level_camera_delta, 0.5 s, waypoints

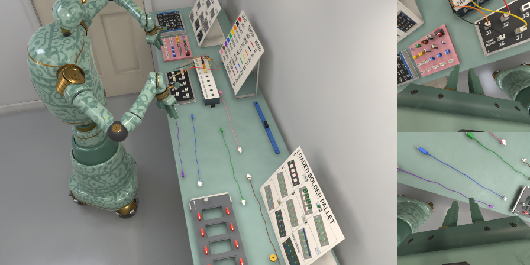R -184 1274 1310, 31 94 -14, 67 -32 -67, 26. L -291 1277 1917, 26 94 23, -40 32 -86, 22. Base. Camera 1448, -4 73 68, 100 5 0

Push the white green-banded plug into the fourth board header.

R501501498500500500500 L501499498500500500500 B528422500
